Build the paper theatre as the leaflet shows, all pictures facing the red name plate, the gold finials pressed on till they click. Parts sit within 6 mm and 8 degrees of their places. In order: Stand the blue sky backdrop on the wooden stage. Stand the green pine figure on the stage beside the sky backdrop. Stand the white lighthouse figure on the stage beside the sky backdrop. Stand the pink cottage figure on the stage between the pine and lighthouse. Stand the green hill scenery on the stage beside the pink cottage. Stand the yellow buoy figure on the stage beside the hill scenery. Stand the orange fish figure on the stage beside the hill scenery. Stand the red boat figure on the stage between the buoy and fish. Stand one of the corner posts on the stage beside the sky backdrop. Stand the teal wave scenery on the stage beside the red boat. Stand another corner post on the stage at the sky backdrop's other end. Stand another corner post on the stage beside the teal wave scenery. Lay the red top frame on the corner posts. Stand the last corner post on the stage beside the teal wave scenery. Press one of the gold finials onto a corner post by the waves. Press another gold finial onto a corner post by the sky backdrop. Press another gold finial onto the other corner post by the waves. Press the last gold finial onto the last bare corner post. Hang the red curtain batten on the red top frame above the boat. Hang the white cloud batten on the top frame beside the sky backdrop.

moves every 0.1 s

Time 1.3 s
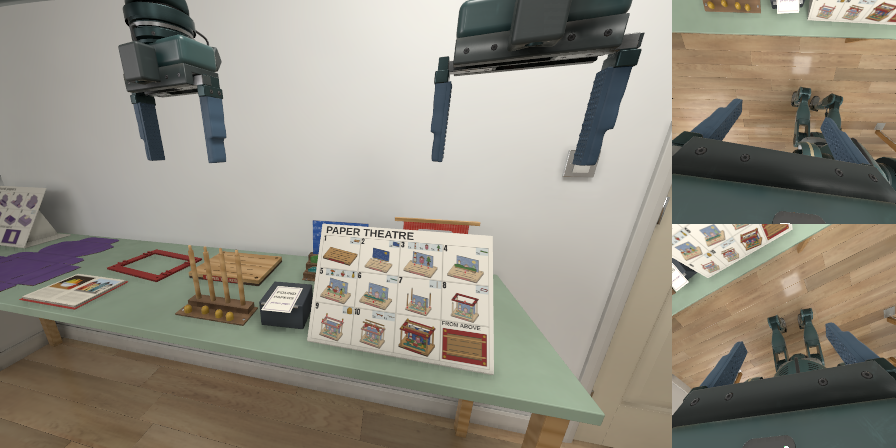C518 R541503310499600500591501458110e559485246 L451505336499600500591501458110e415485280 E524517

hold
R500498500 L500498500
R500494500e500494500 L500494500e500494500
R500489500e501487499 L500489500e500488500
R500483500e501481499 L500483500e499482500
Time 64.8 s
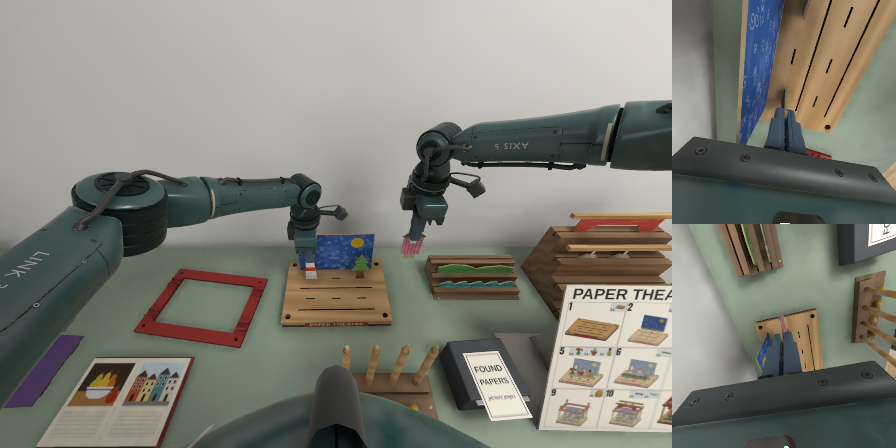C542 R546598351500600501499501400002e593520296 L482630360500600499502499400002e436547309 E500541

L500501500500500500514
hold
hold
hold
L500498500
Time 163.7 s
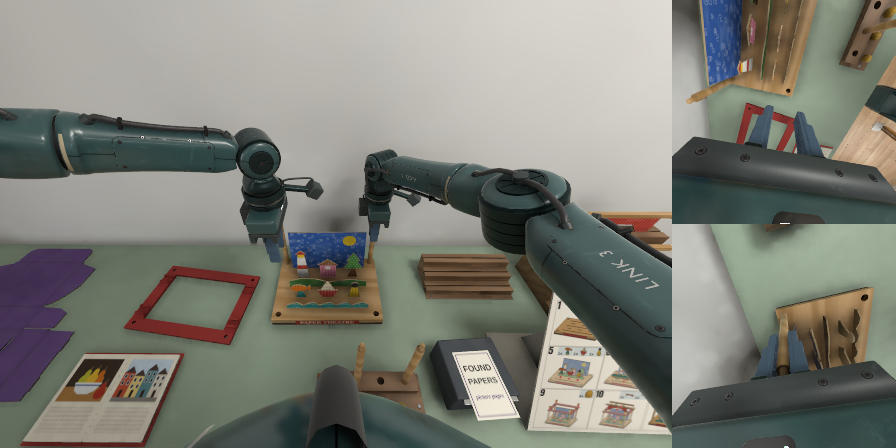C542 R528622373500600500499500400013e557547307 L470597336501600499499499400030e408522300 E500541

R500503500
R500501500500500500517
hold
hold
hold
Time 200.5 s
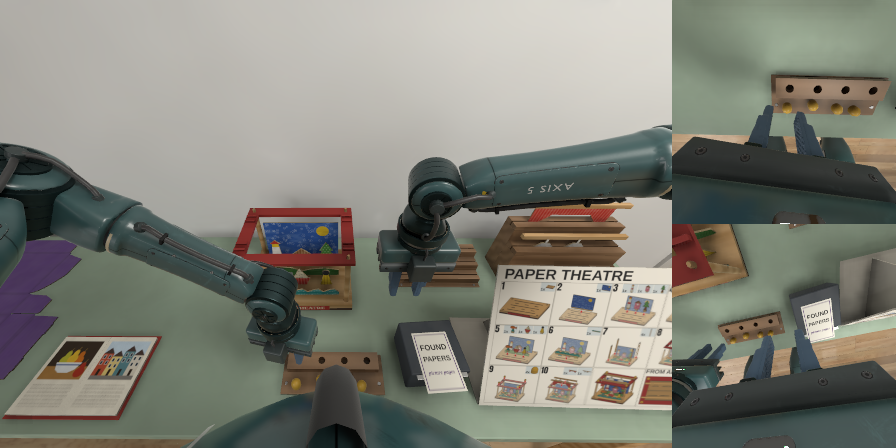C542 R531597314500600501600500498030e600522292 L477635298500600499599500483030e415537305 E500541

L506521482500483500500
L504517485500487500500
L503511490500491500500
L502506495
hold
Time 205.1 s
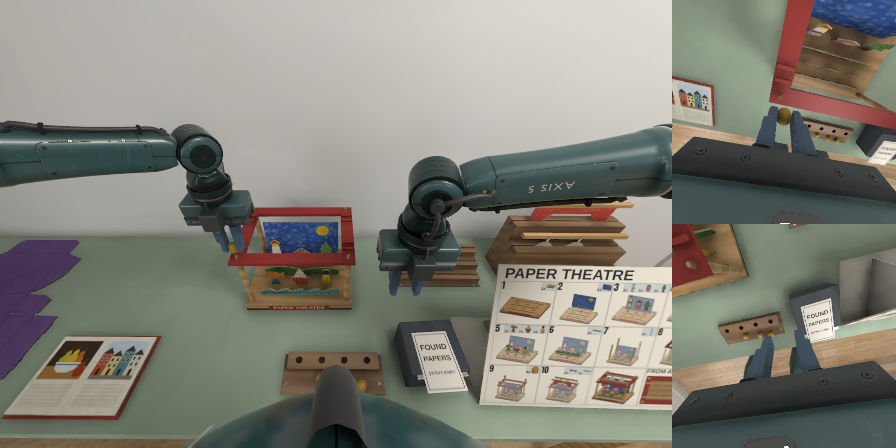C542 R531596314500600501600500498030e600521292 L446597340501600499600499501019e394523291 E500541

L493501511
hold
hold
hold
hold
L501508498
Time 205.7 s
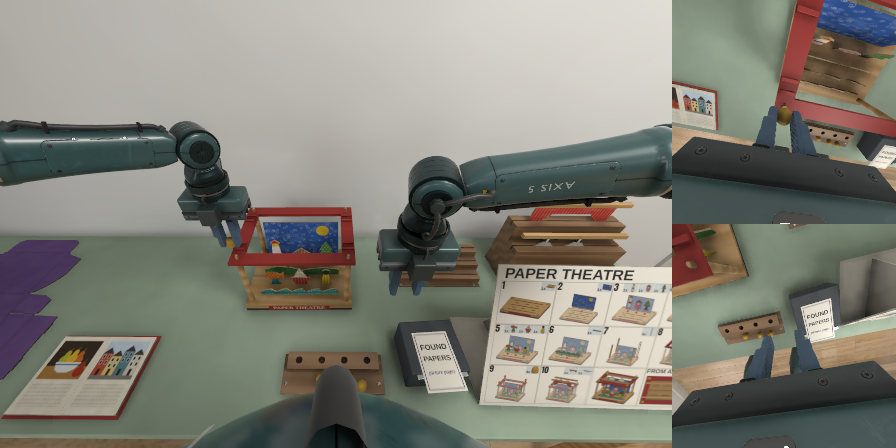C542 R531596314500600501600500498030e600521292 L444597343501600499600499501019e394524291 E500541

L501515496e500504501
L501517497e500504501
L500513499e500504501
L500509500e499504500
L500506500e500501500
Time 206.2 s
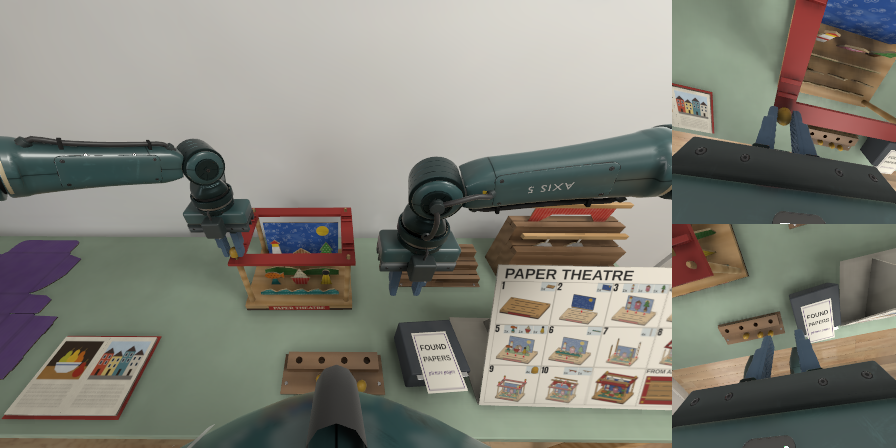C542 R531596314500600501600500498030e600521292 L445604342501600499600499501019e394526292 E500541

L500505500
L500505500
hold
hold
hold
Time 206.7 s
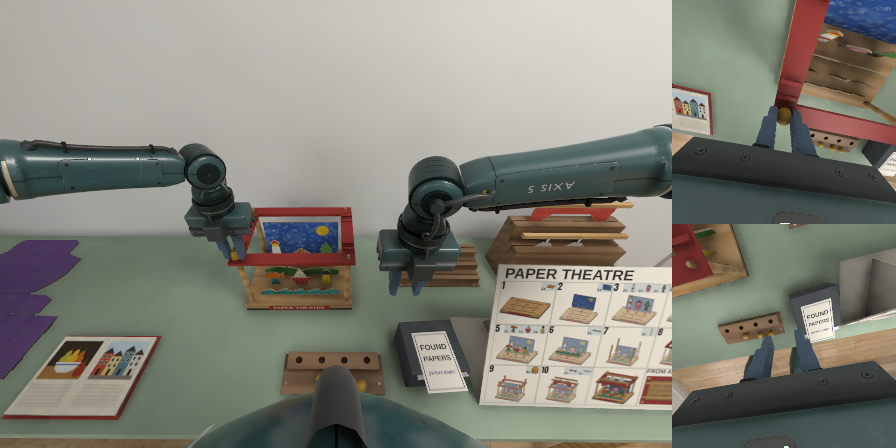C542 R531596314500600501600500498030e600521292 L445605342501600499600499501019e395526292 E500541

L500502500
L500505500
L500506500
L500507499
L500509499
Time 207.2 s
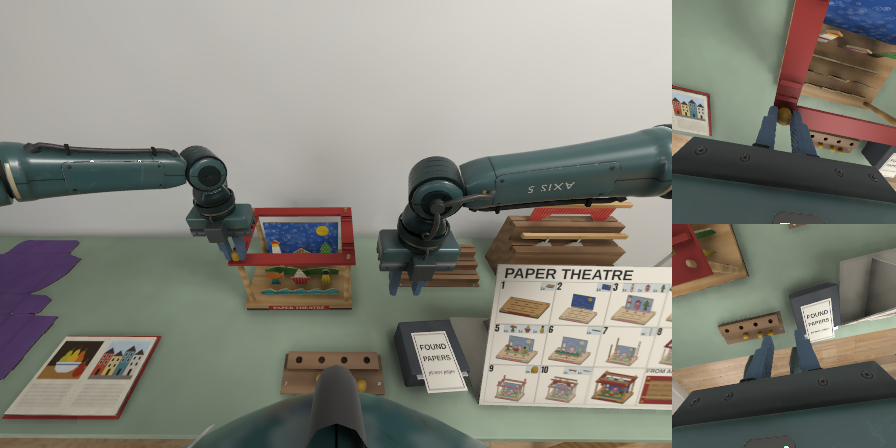C542 R531596314500600501600500498030e600521292 L445606342501600500600499501019e395527293 E500541

L499511499
hold
hold
L499506499
L499502499
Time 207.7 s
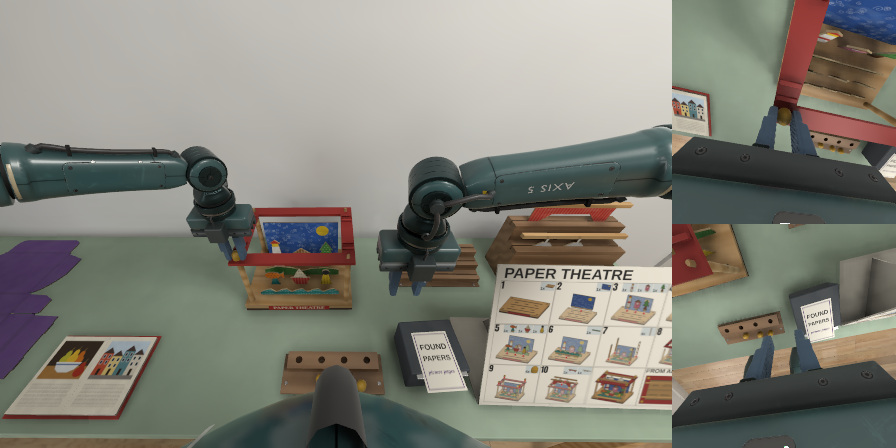C542 R531596314500600501600500498030e600521292 L445607342501600500600499501019e395527293 E500541

L499498499
L499496499
L499495499
L500497500
hold
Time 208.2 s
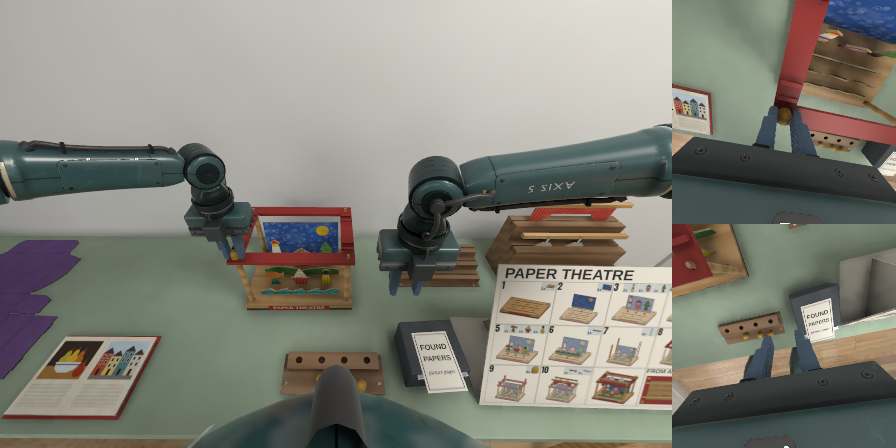C542 R531596314500600501600500498030e600521292 L445605342501600499600499501019e394527292 E500541

hold
hold
L500501500
L500502500
L500502500
L500502500
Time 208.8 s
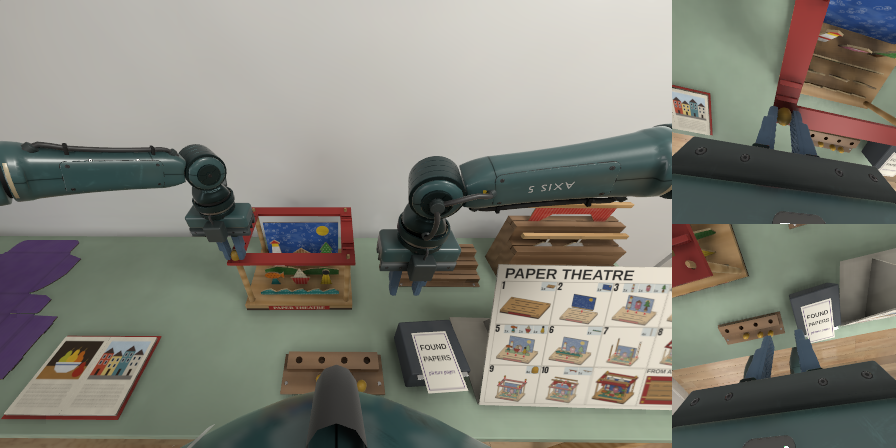C542 R531596314500600501600500498030e600521292 L445606342501600499600499501019e395527292 E500541

hold
L500501500500500500510
hold
hold
hold
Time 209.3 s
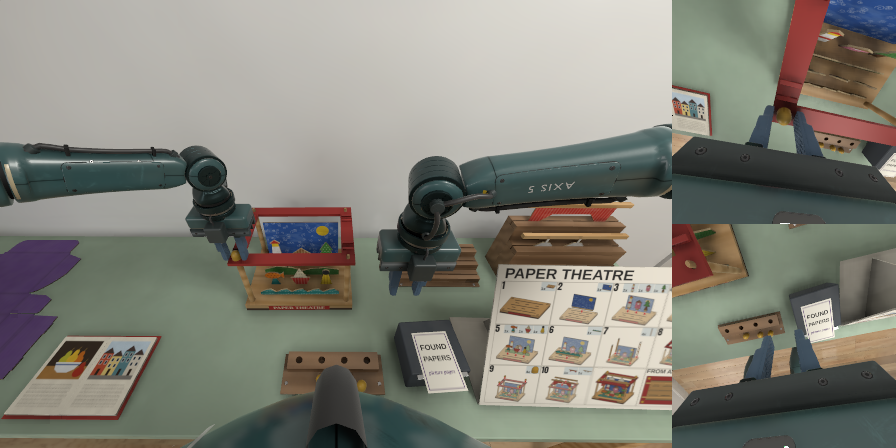C542 R531596314500600501600500498030e600521292 L445606342501600499600499501029e395527293 E500541

L500498500
L500487499
L501476498
L510471489e498485495
L521476478e501484497
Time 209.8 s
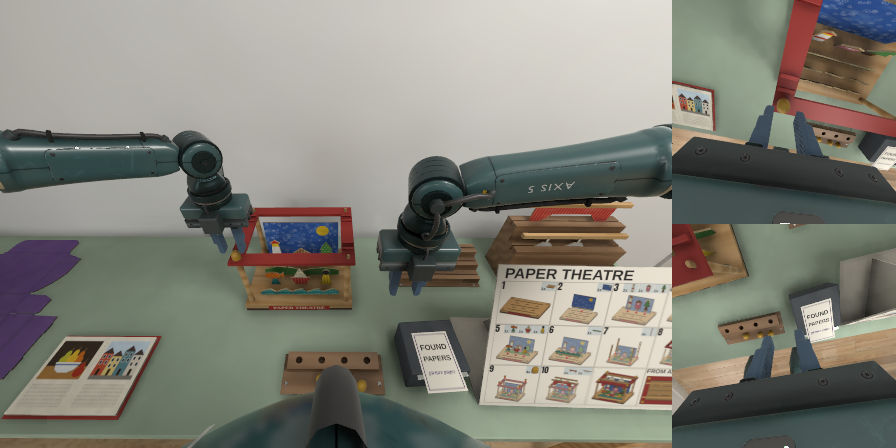C542 R531596314500600501600500498030e600521292 L446598340501600499600499502029e394524291 E500541

L531494469500501500500e504490501
L535514465e509499507
L535528465
L534532466
L534533466
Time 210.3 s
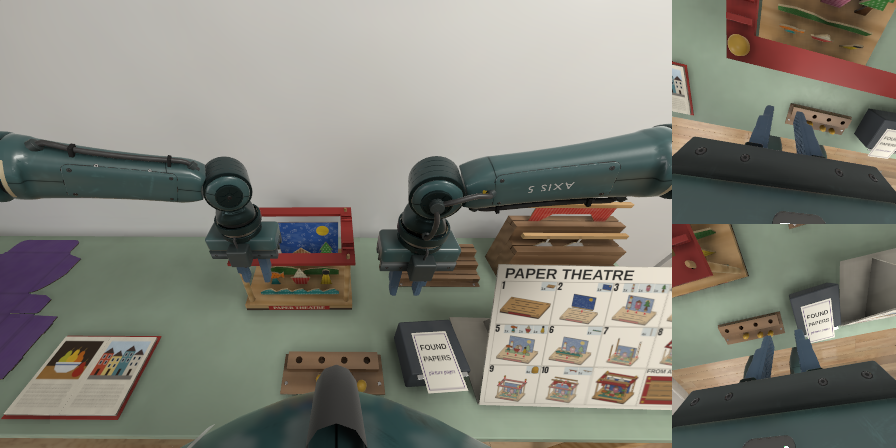C542 R531596314500600501600500498030e600521292 L463605323500600499600500501029e399523295 E500541

L534534466
L533535467
L532537468e529519518
L530538469e533521517
Re500500500 L529539471e534525515
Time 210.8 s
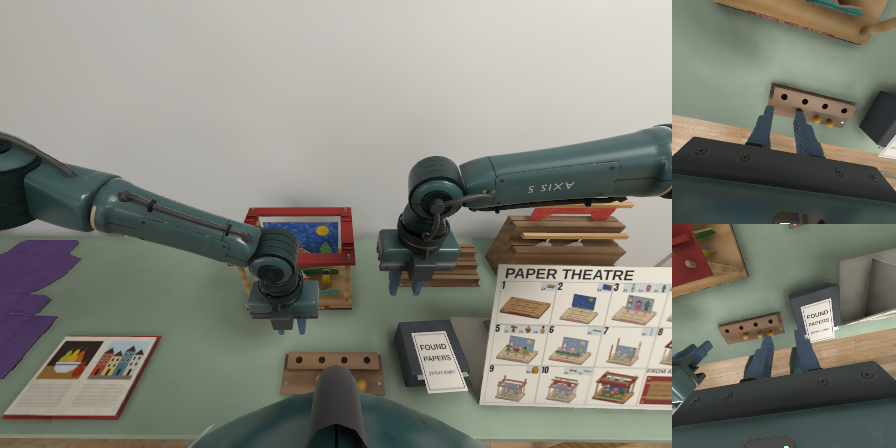C542 R531596314500600501600500498030e600521292 L480623306500600499600500501029e414533304 E500541

Re500500500 L527539473e533528512
L524536476
L519528481500501499500
L513519487
L507510494
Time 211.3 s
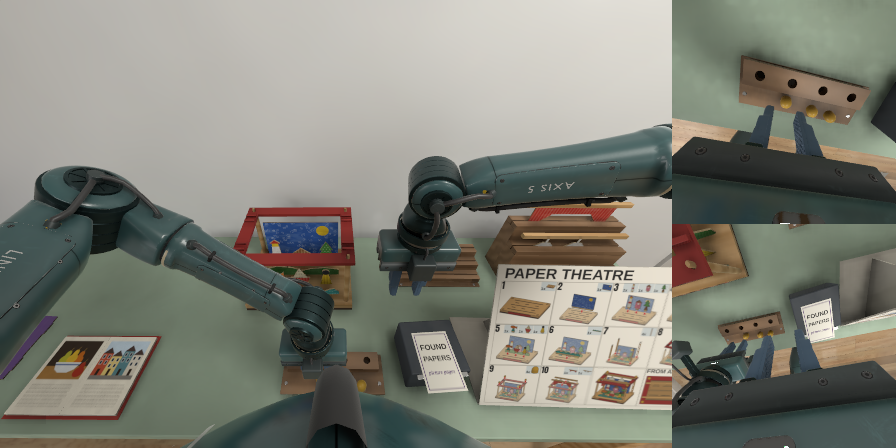C542 R531596314500600501600500498030e600521292 L490640295500600499600500500029e428546308 E500541

hold
L500500500
hold
L500501500
L500510501
L500519502500500501500
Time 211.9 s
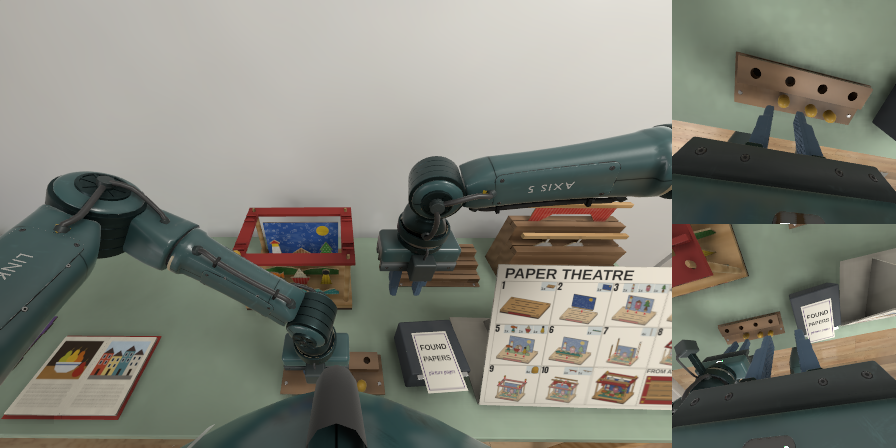C542 R531596314500600501600500498030e600521292 L491642294500600499600500500029e429548308 E500541

L499522502
L500519501
L500517500
L500515500e504508499
L500509500e504503500
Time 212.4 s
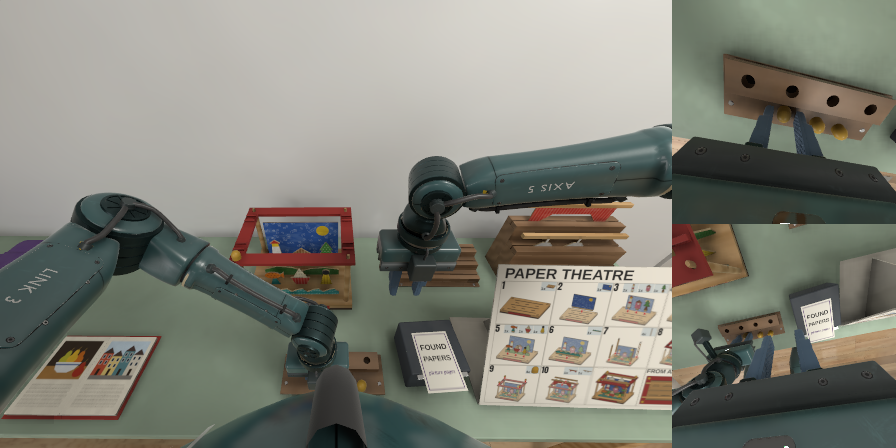C542 R531596314500600501600500498030e600521292 L491652295499600499600501500029e431554307 E500541

hold
hold
hold
L500500500500500500471
hold
hold
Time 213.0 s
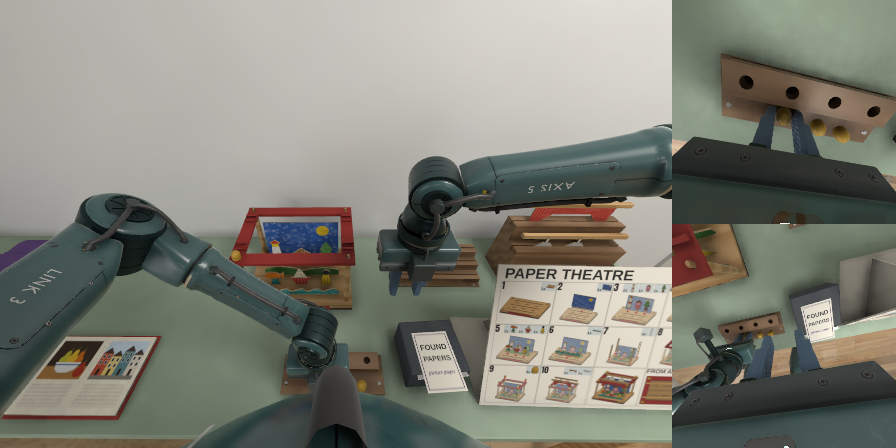C542 R531596314500600501600500498030e600521292 L491653295499600499600501500019e432554307 E500541

hold
hold
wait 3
L500488500
L499475501
L497462508
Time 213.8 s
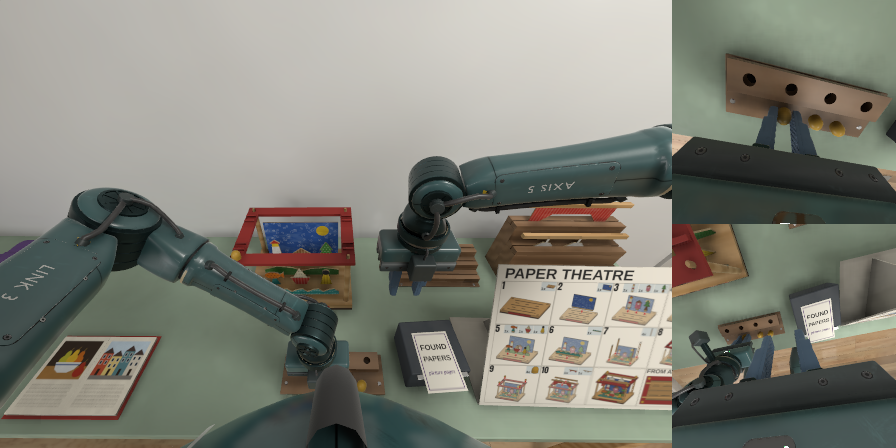C542 R531596314500600501600500498030e600521292 L491648295500600499600500500019e430551308 E500541

L494456515e484467501
L490455525e481463499
R499502499 L487458532
R496510495 L486459536
R492519490 L486459537
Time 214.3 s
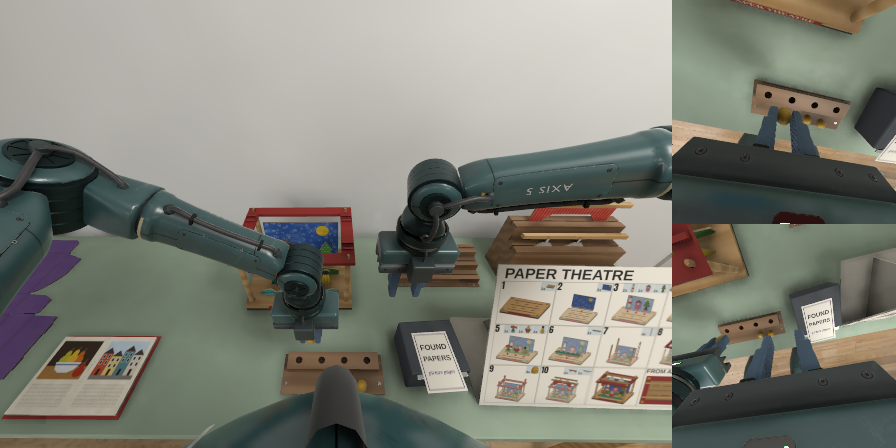C542 R531598313500600501600500498030e600522293 L486625308500600499600500500019e420535307 E500541

R488530484e488510510 L486460537
R485538480 L485461538
R483543478 L485462539500499500500
R482544477 L484464540e492483494
R482545477 L483469543
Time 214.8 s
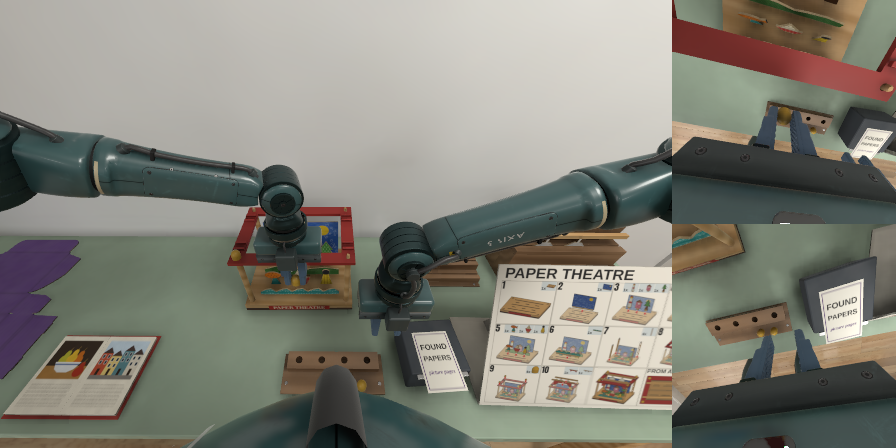C542 R523617304501600501600499498030e591531299 L479605328501600499600499501019e413525303 E500541

R482544477 L482475546
R483542478 L481483549
R485537481 L480490552
R488528485 L480494553e515505507
R492519490 L480495552
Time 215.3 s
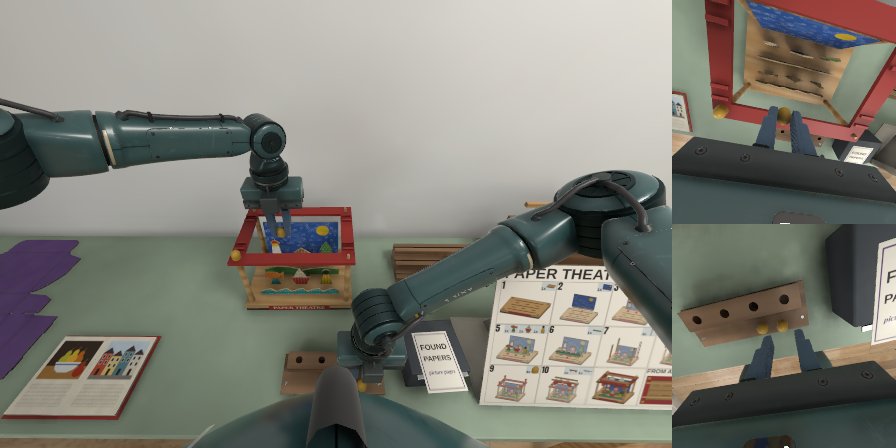C542 R514637293501600501600499498030e579546304 L469597354501600498600499501019e416526304 E500541

R496510495 L481496549
R499504498 L483497544
L487498535
L491498525
L495500513501499501500
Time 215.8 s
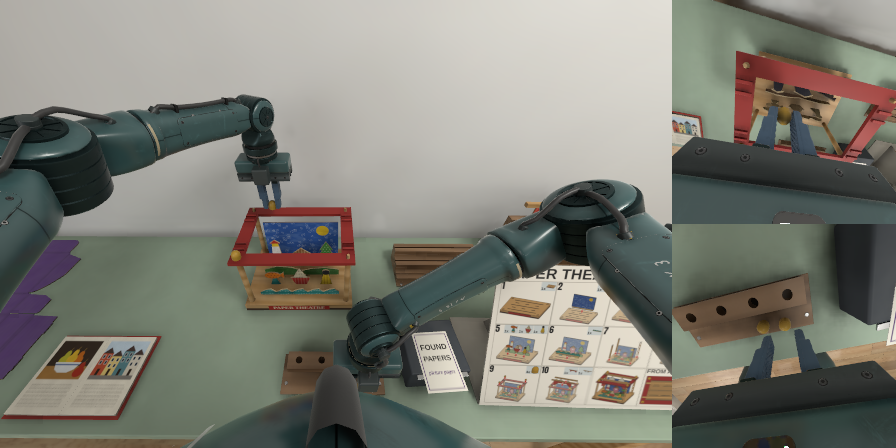C542 R513640292501600501600499498030e577549304 L461595374501600499600499501019e428531308 E500541

hold
L500500500501500500500
hold
L500500500
hold
hold
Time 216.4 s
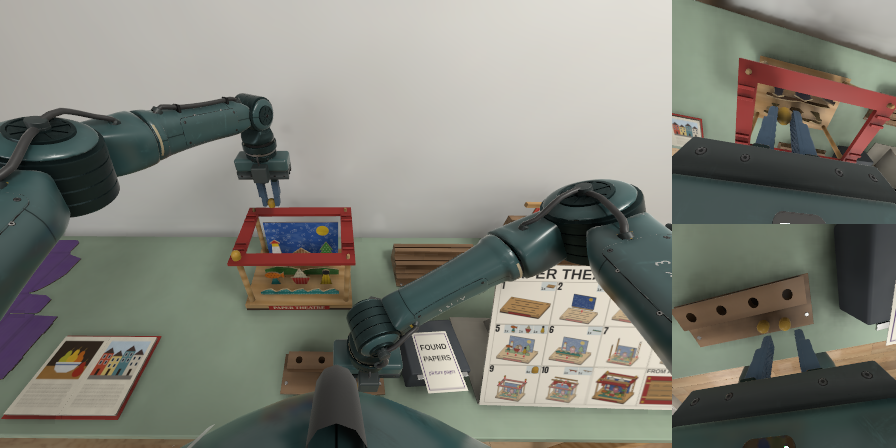C542 R513640292501600501600499498030e577549304 L460595375501600500600499501019e428531308 E500541

L501500501
hold
hold
hold
R500501500500496500500
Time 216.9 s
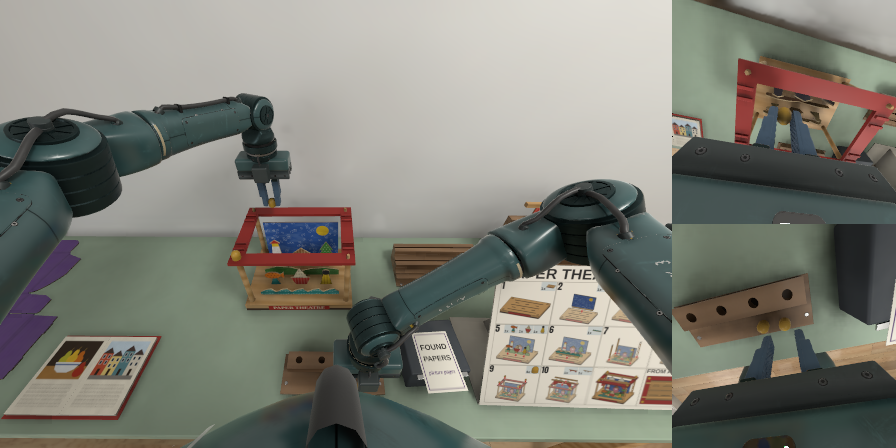C542 R513640292501600501600499498030e578549304 L460595375501600500600499501019e429531308 E500541

R500502500500491500500
R500503501500486500500
R500503501500483500500
R501503501500481500500e494494502
R501504500500481500500
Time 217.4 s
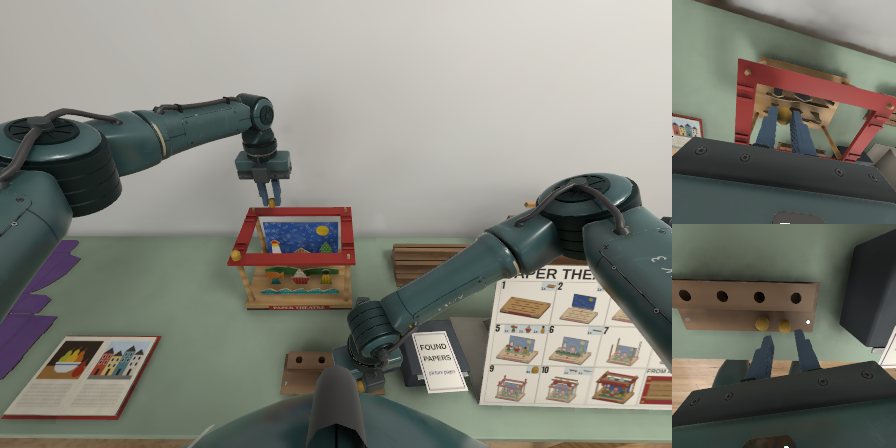C542 R514641292501600501597499526030e576547305 L460595375501600500600499501019e429531308 E500541

R500504501500481500500 L500500500
R501504501500480500500
R501503501500480500500
R501504500500481500500
R500505500500482500500
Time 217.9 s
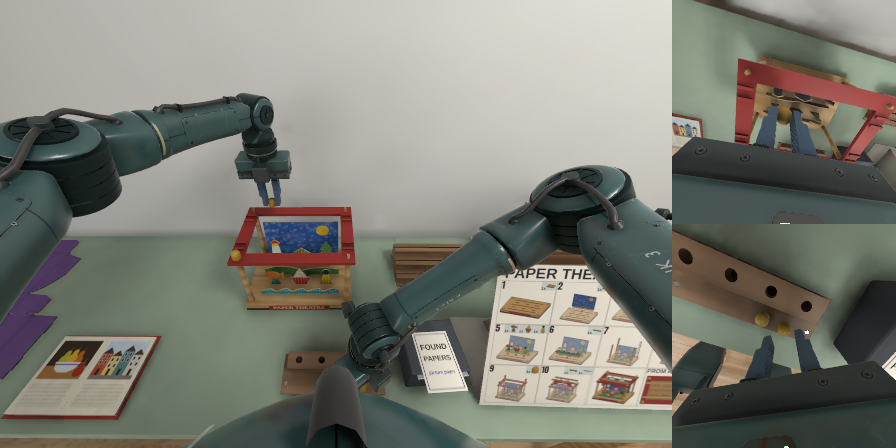C542 R514644293500600501582499557030e574545306 L460595375501600500600499501019e429531308 E500541

R500506501500485500500e499506499
R500510501500489500500e503515497
R500515500500494500500
R500517500500497500500
R500515500e502516497
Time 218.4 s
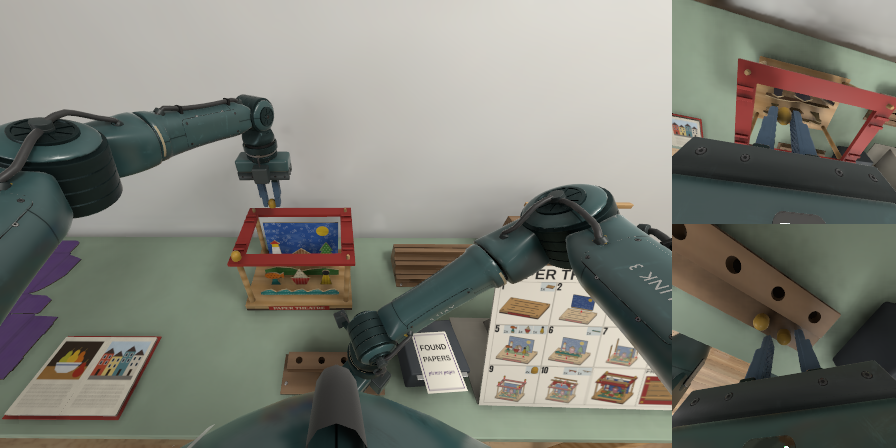C542 R514651293501600501573499569030e573551305 L460595375501600500600499501019e429531308 E500541

R500510499
hold
hold
R500500500500500500470
hold
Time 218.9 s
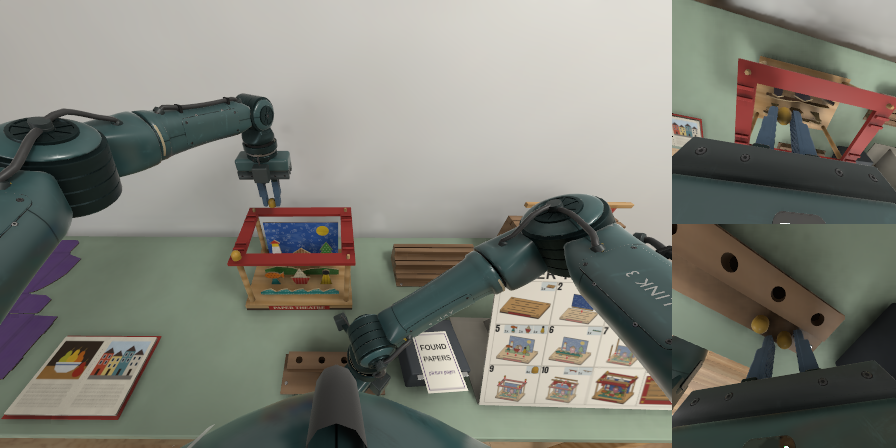C542 R514652293501600501573499569023e574554304 L460595375501600500600499501019e429531308 E500541

hold
hold
hold
hold
R500488500
R500476501500501500500
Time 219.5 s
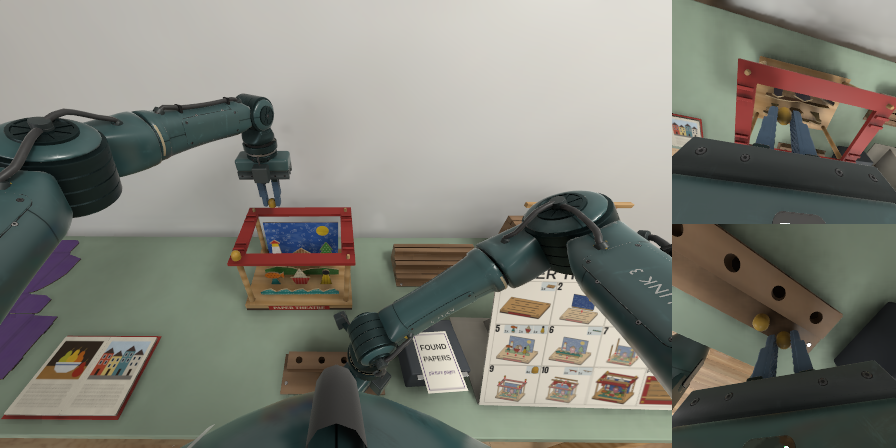C542 R514649293500600501573499569019e574553304 L460595375501600500600499501019e429531308 E500541

R499465506500503500500
R498459512500505500500
R497457522500509500500
R496459530500513500500
R495461536500516500500
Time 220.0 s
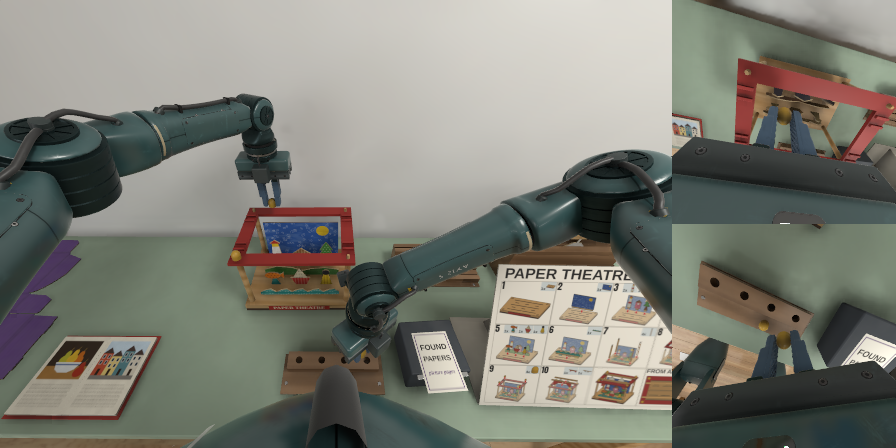C542 R513628303500600501582499557019e579539304 L460595375501600500600499501019e429531308 E500541

R495462536500516500500
R495462536500516500500
R496462536500515500500
R496462537500516500500
R495462537500516500500
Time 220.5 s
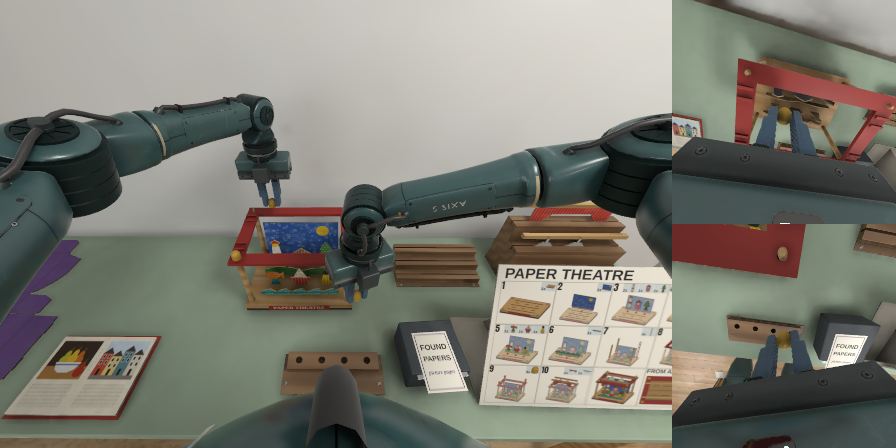C542 R511608322500600501595500530019e580530304 L460595375501600500600499501019e429531308 E500541

R495463537500516500500
R495466537500516500500
R495477536500516500500
R495488534500514499500e483496503
R497497527500511499500e485499503
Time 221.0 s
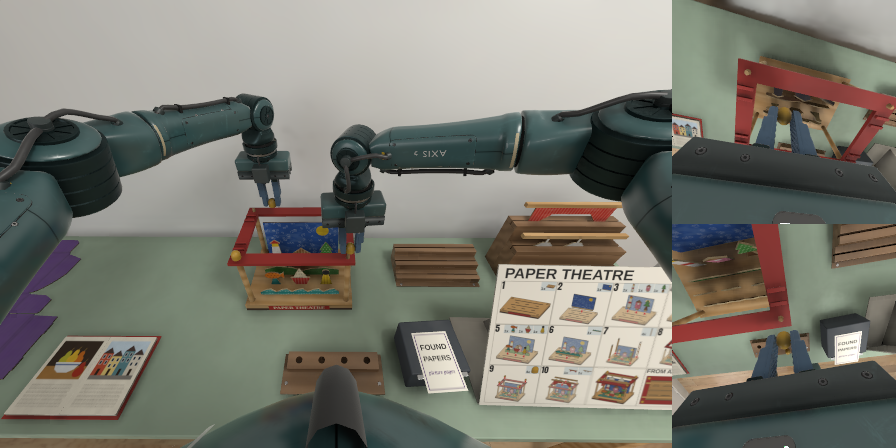C542 R508595340500600500600500504019e574525305 L460595375501600500600499501019e429531308 E500541

R498500519501508500500
R499501509
hold
hold
hold
R500508498
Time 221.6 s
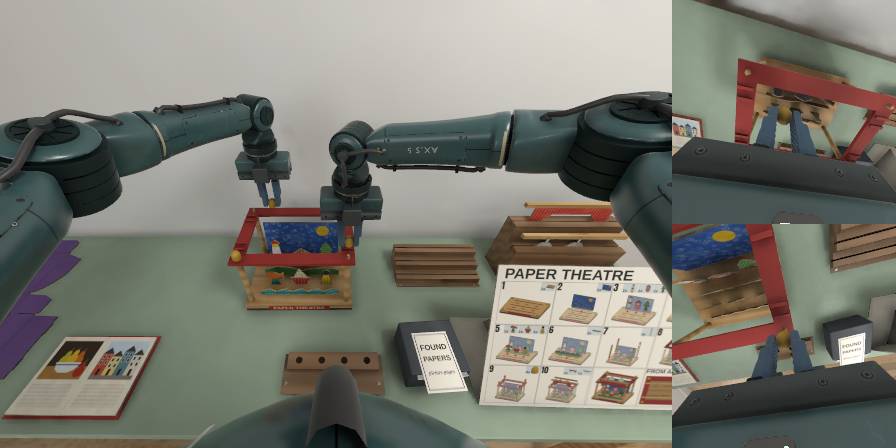C542 R508595343500600500600500499019e571526305 L460595375501600500600499501019e429531308 E500541

R500516495
R500517496
R500513498
R500509500
R500507500
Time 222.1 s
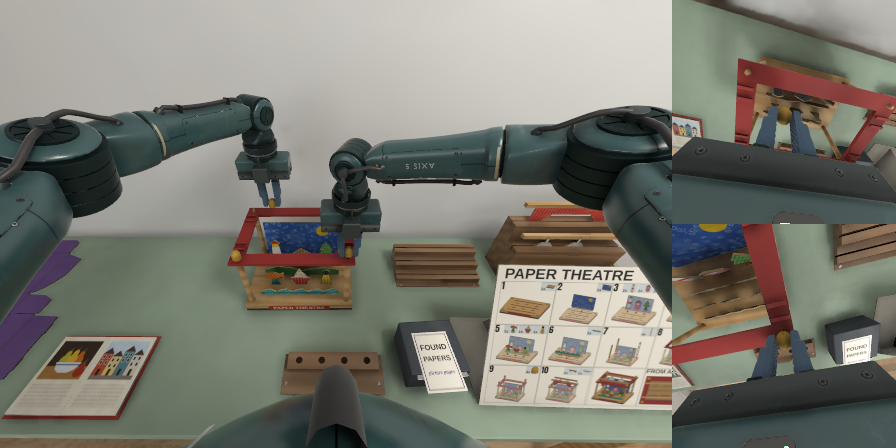C542 R508602342500600500600500499019e571529306 L460595375501600500600499501019e429531308 E500541

R500506500
R500505500
R500503500
hold
hold
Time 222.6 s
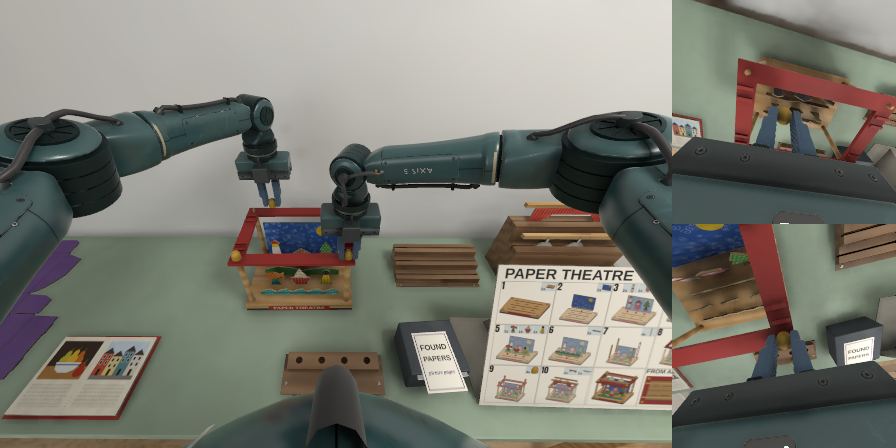C542 R508604342500600500600500499019e571530306 L460595375501600500600499501019e429531308 E500541

hold
R500502500
R500504500
R500506500
R500507500
R500509499
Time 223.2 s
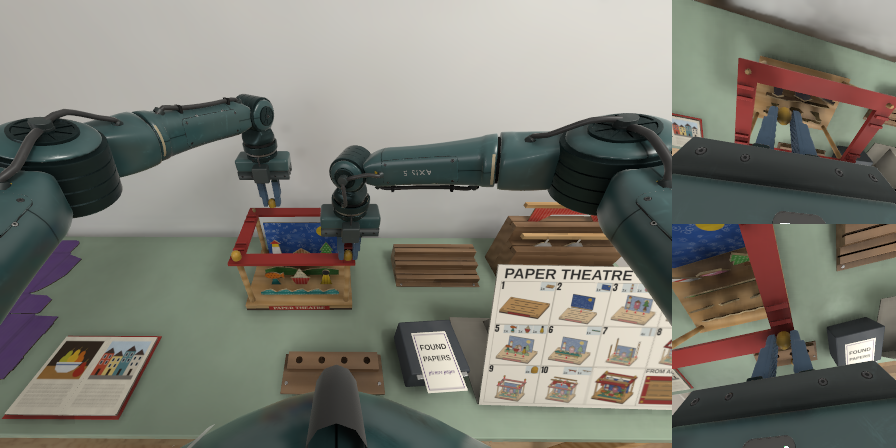C542 R508605343500600501600500499019e571531306 L460595376501600500600499501019e429531309 E500541

R501511499
R501512499
R501510499
R501506499
R501502499
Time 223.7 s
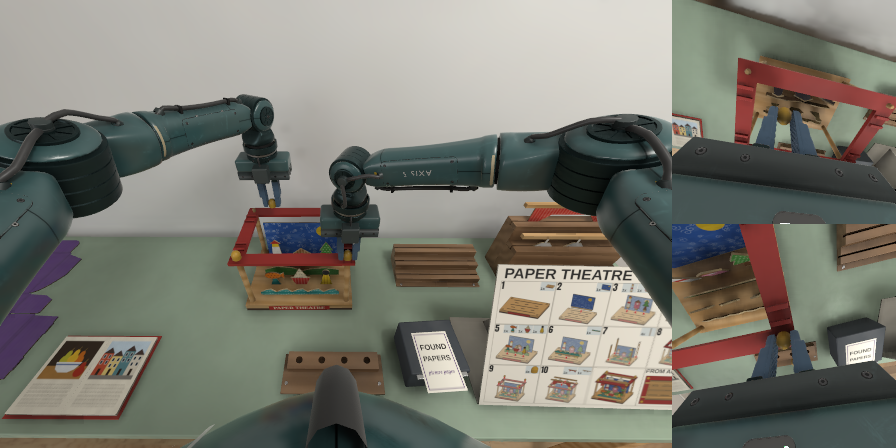C542 R508605342500600501600500499019e571531306 L460595375501600500600499501019e429531308 E500541

R501499499
R501496499
R501495499
hold
R500499500
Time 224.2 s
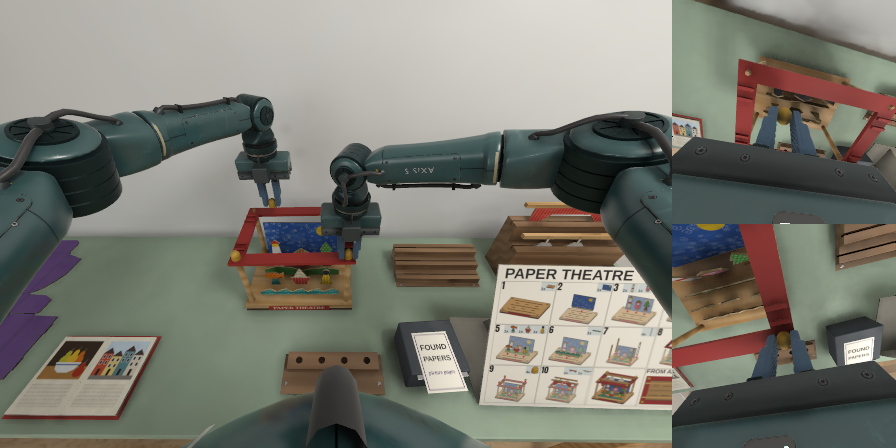C542 R508604342500600501600500499019e572530306 L460595375501600500600499501019e429531308 E500541

hold
hold
R500501500
R500503500
R500504500
R500503500
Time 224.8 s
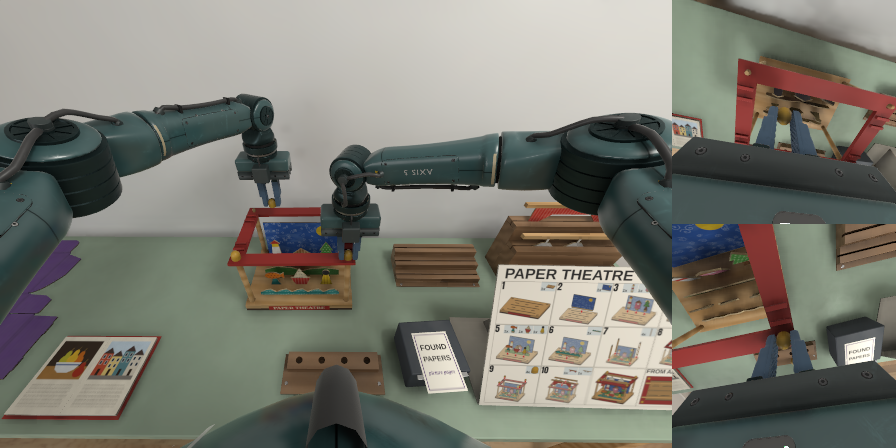C542 R508605342500600500600500499019e571531306 L460595375501600500600499501019e429531308 E500541

hold
R500501499500501500510
hold
hold
hold
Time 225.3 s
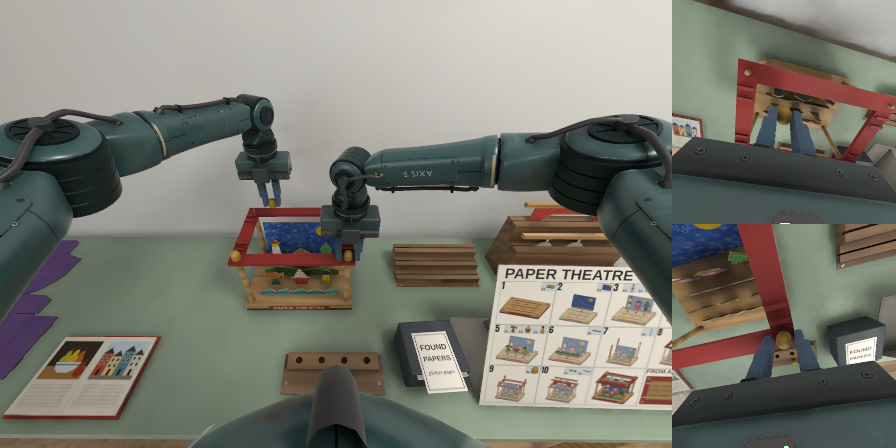C542 R508605342500600501600500498029e571531306 L460595375501600500600499501019e429531308 E500541

R500497501500500500491
R500487501
R502476501500501500500
R512470501500506500500
R523471503500511500500
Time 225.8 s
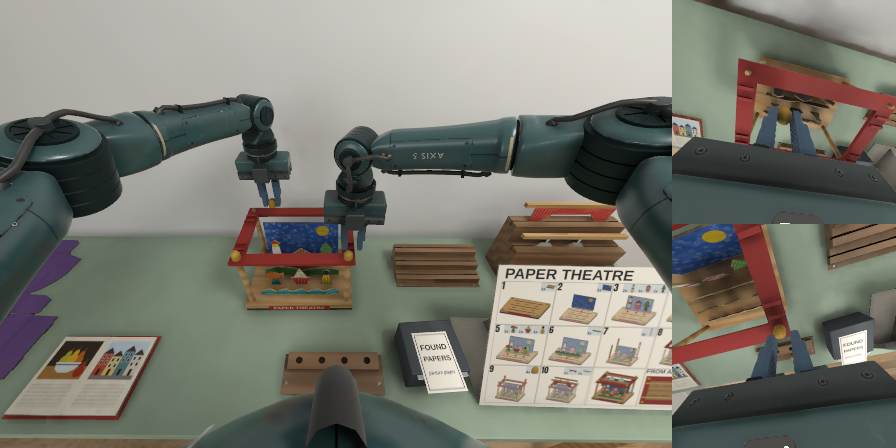C542 R511596342500600501600500492020e574527305 L461595375501600500600499501019e429531308 E500541

R532480505500516500500e523486492
R536490506499519500500e525491491
R538496506499520500500e526494490
R539497506500520500500
R539497506500520499500
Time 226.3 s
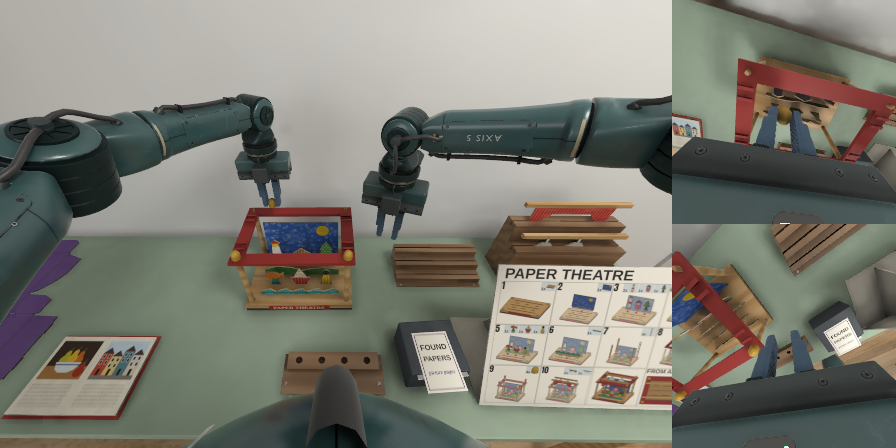C542 R530591345500600501591500460020e587522300 L460595375501600500600499501019e429531308 E500541

R538496506500519499500
R538496507500520500500
R538496507500520500500
R539497506500520500500
R539497506500520500500
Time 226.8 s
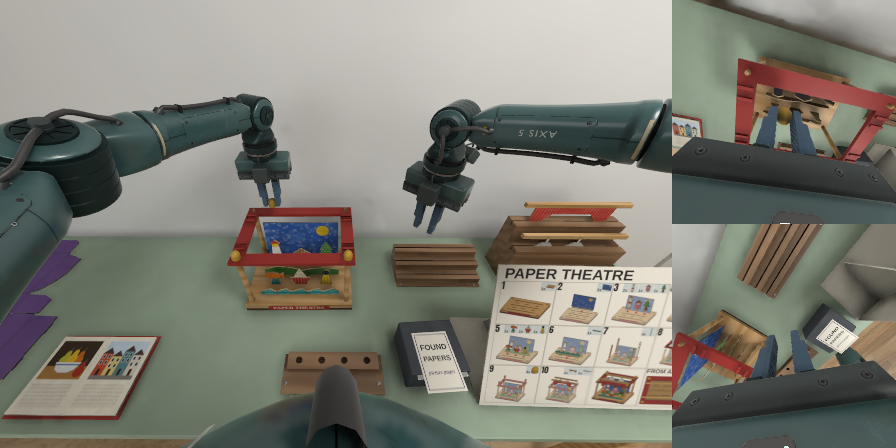C542 R550589348500600500571500430020e599522293 L460595375501600500600499501019e429531308 E500541

R539496506500520500500
R538496506500519500500e515497488
R538497506500519500500
R538496506500520500500
R538496506500520499500
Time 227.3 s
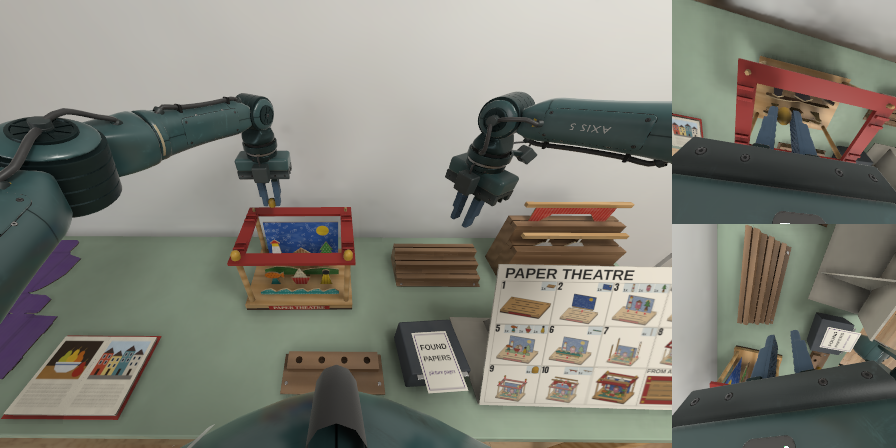C542 R571587351500600500542500409020e607521287 L460595375501600500600499501019e429531308 E500541

R538496507500520499500
R538497506500520500500
R538497506500519500500
R536497506500518500500
R533497505500517500500
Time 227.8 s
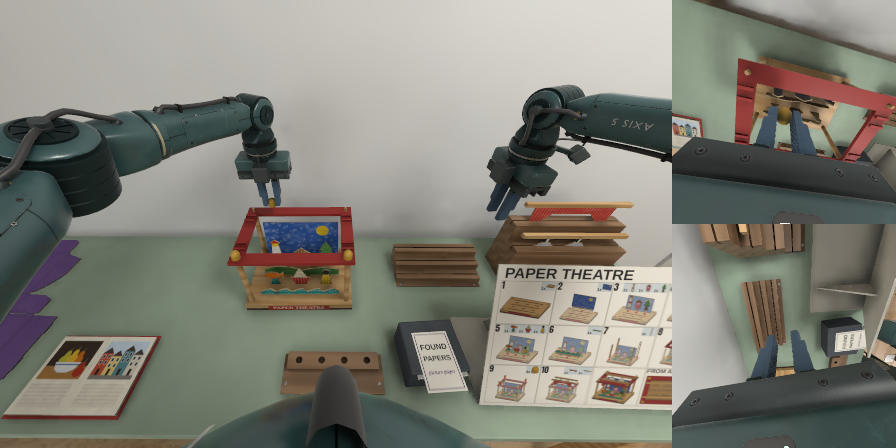C542 R590585353500600500509500400020e612522282 L460595375501600500600499501019e429531308 E500541

R526498504500514500500
R518498503500509499500
R509499502500505499500
hold
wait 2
B500499500
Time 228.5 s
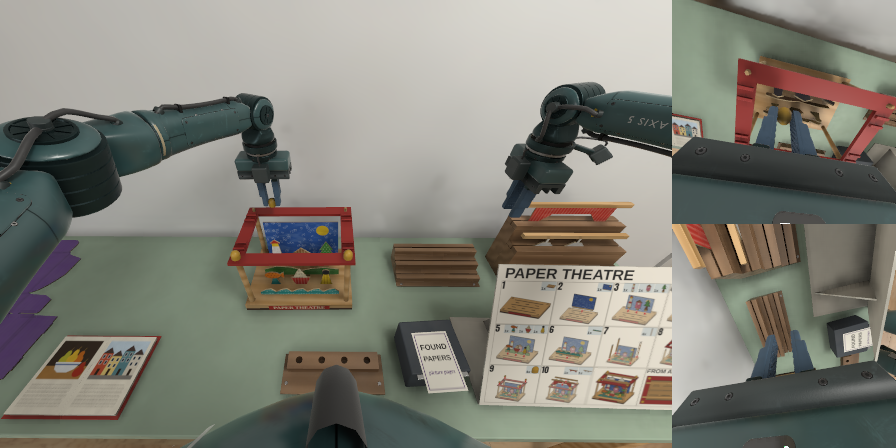C542 R596584354500600500497500400020e613523281 L460595375501600500600499501019e429531308 E500541

B501495500
B503489500
B504482500
B505477500
B506472500
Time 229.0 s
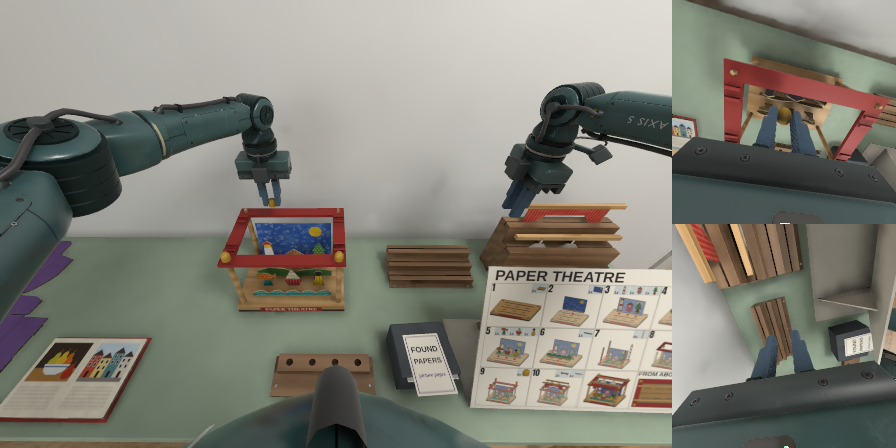C542 R596584354500600500497500400020e613523281 L461595375501600500600499501019e429531308 E500541

B507468501
B508465501
B508464501
B508463500
B508463500
